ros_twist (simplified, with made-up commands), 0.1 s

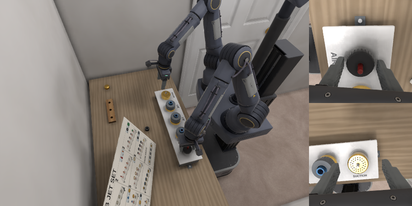R 413 -163 1008, 9 0 -100, 0 -100 0, 73. L 380 226 909, 0 0 -100, 100 -10 0, 56. Base. Camera 648 570 1812, -16 -59 -79, -97 25 0

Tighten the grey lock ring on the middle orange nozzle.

right_twist: {linear: {x: 0.000, y: 0.000, z: 0.000}, angular: {x: 0.00, y: 0.00, z: 0.00}}
right_gripper: {position: 0.073}
left_twist: {linear: {x: 0.000, y: 0.000, z: 0.000}, angular: {x: 0.00, y: 0.00, z: 0.00}}
left_gripper: {position: 0.061}
cmd_vel: {linear: {x: 0.000, y: 0.000}, angular: {z: 0.00}}
